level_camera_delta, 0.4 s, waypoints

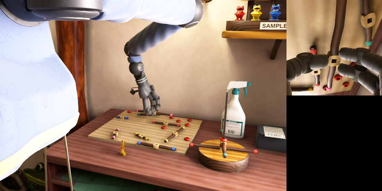R 56 464 1343, 35 93 8, 35 -20 92, 15, tips 0 -21 158, 15 16 160, -15 17 160. Base. Camera 524, 0 27 96, 100 0 0

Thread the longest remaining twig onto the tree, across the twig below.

R540441438499495501485t500503499i500497499m500497499 B500500500
